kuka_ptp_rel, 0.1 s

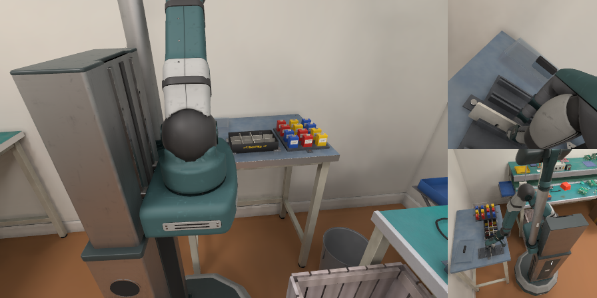R joints -91 33 130 -26 9, 32 488 34, -9 10 -99, 11 99 9, 0, tips 15 38 124, 17 52 126, 6 44 71. Torso joints 616. Base. Camera 118 -425 497, 2 87 -49, 100 -4 -3

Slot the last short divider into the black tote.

PTP_REL {A1 0.00, A2 -0.36, A3 0.04, A4 0.32, A5 0.00}
